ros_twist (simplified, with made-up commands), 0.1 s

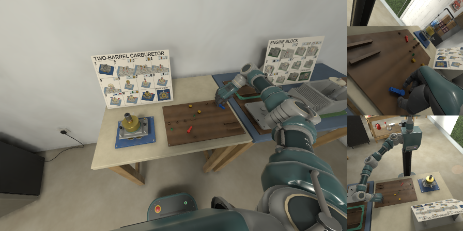R 569 -392 20, 9 2 -100, -23 97 0, 13, tips 15 27 124, 15 68 126, 6 43 74, -10 41 66, -21 39 60. Base. Head -10 52. Camera 128 -18 547, 60 -10 -79, -17 -98 0

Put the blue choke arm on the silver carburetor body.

twist: {linear: {x: 0.000, y: 0.001, z: -0.005}, angular: {x: 0.00, y: 0.00, z: 0.00}}
gripper: {position: 0.014}
thumb: {thumb_x: 0.000, thumb_y: 0.000, thumb_z: 0.000}
index: {index_x: 0.000, index_y: 0.000, index_z: 0.000}
middle: {middle_x: 0.000, middle_y: 0.000, middle_z: 0.000}
ring: {ring_x: 0.000, ring_y: 0.000, ring_z: 0.000}
little: {little_x: 0.000, little_y: 0.000, little_z: 0.000}
cmd_vel: {linear: {x: 0.000, y: 0.000}, angular: {z: 0.00}}
head: {pan: 0.00, tilt: 0.00}
